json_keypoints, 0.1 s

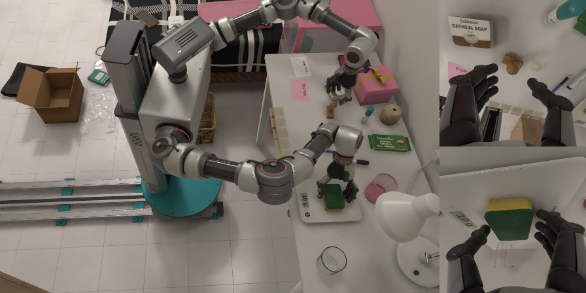R 658 -231 50, 5 -46 -89, 99 17 -3, 81, tips 0 -50 145, 23 48 147, 0 48 147, -23 48 146. L 653 175 124, 0 1 -100, 44 -90 0, 51, tips 0 35 145, 23 -34 146, 0 -34 146, -23 -34 146. Base. Camera 313 -808 1215, -7 52 -85, 99 16 2
{"right": {"points": [651.7, -176.3, 155.9, 608.7, -239.8, 50.8, 707.8, -223.0, 48.2], "thumb": [0.0, -50.0, 145.0], "index": [23.0, 48.1, 146.6], "middle": [0.0, 48.2, 146.5], "ring": [-23.0, 48.0, 146.3]}, "left": {"points": [652.8, 174.2, 244.1, 668.5, 142.8, 123.9, 637.4, 207.0, 124.2], "thumb": [0.0, 35.4, 144.5], "index": [23.0, -33.6, 146.5], "middle": [0.0, -33.6, 146.4], "ring": [-23.0, -33.6, 146.4]}, "base": [0.0, 0.0, 0.000]}

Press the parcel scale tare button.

{"right": {"points": [650.6, -177.2, 171.9, 607.9, -240.6, 66.8, 706.4, -223.9, 64.2], "thumb": [0.0, -50.5, 144.7], "index": [23.0, 48.0, 146.5], "middle": [0.0, 47.8, 146.8], "ring": [-23.0, 48.5, 146.2]}, "left": {"points": [652.8, 174.2, 244.0, 668.6, 142.7, 123.9, 637.4, 207.0, 124.2], "thumb": [0.0, 35.9, 144.6], "index": [23.0, -33.7, 146.5], "middle": [0.0, -33.7, 146.5], "ring": [-23.0, -33.7, 146.5]}, "base": [-0.1, 0.0, 0.000]}
